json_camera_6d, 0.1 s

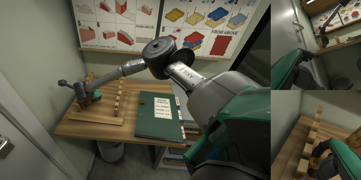R -258 68 683, -32 67 67, 27 -61 74, 38, tips 15 20 125, 24 73 125, 6 73 125, -10 40 66, -21 39 59. L -298 469 311, 24 -3 97, 14 99 0, 96, tips 15 12 123, 21 -106 124, 4 -106 125, -13 -107 122, -28 -104 102. Base. Head -38 36. Camera 1353, 5 -76 -64
{"right": {"position": [-0.258, 0.068, 0.683], "rotation": [-0.909, -0.417, -0.009, 0.273, -0.610, 0.744], "gripper": 0.038, "thumb": [0.015, 0.020, 0.125], "index": [0.024, 0.073, 0.125], "middle": [0.006, 0.073, 0.125], "ring": [-0.010, 0.040, 0.066], "little": [-0.021, 0.039, 0.059]}, "left": {"position": [-0.298, 0.469, 0.311], "rotation": [0.961, -0.139, -0.239, 0.142, 0.990, -0.004], "gripper": 0.096, "thumb": [0.015, 0.012, 0.123], "index": [0.021, -0.106, 0.124], "middle": [0.004, -0.106, 0.125], "ring": [-0.013, -0.107, 0.122], "little": [-0.028, -0.104, 0.102]}, "base": [0.000, 0.000, 0.000], "head": [-0.660, 0.636]}

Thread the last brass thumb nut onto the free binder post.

{"right": {"position": [-0.258, 0.069, 0.684], "rotation": [-0.909, -0.417, -0.008, 0.272, -0.609, 0.745], "gripper": 0.034, "thumb": [0.015, 0.024, 0.125], "index": [0.024, 0.070, 0.125], "middle": [0.006, 0.071, 0.125], "ring": [-0.010, 0.040, 0.066], "little": [-0.021, 0.039, 0.059]}, "left": {"position": [-0.298, 0.469, 0.311], "rotation": [0.961, -0.139, -0.239, 0.142, 0.990, -0.004], "gripper": 0.096, "thumb": [0.015, 0.012, 0.123], "index": [0.021, -0.106, 0.124], "middle": [0.004, -0.106, 0.125], "ring": [-0.013, -0.107, 0.122], "little": [-0.028, -0.104, 0.102]}, "base": [0.000, 0.000, 0.000], "head": [-0.659, 0.636]}
